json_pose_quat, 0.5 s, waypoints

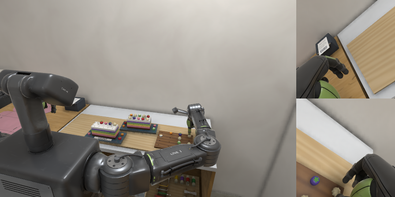R 632 -419 913, 0 0 -100, 100 -6 0, 12, tips 15 28 124, 15 67 125, 6 43 74, -10 40 66, -21 39 59. L 444 392 1012, 0 0 -100, -100 1 0, 69, tips 15 -5 124, 23 -89 125, 6 -88 125, -10 -40 66, -22 -39 60. Base. Camera -303 -392 1536, 88 22 -42, 24 -97 1
{"right": {"position": [0.632, -0.419, 0.913], "rotation": [0.001, -0.728, -0.686, 0.001], "gripper": 0.012, "thumb": [0.015, 0.028, 0.124], "index": [0.015, 0.067, 0.125], "middle": [0.006, 0.043, 0.074], "ring": [-0.010, 0.040, 0.066], "little": [-0.021, 0.039, 0.059]}, "left": {"position": [0.444, 0.392, 1.012], "rotation": [0.000, -0.702, 0.712, 0.002], "gripper": 0.069, "thumb": [0.015, -0.005, 0.124], "index": [0.023, -0.089, 0.125], "middle": [0.006, -0.088, 0.125], "ring": [-0.010, -0.040, 0.066], "little": [-0.022, -0.039, 0.060]}, "base": [0.000, 0.000, 0.000]}

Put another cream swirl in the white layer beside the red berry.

{"right": {"position": [0.631, -0.419, 0.897], "rotation": [0.001, -0.748, -0.663, 0.001], "thumb": [0.015, 0.028, 0.125], "index": [0.014, 0.066, 0.125], "middle": [0.006, 0.044, 0.074], "little": [-0.021, 0.040, 0.058]}, "left": {"middle": [0.006, -0.089, 0.125]}}
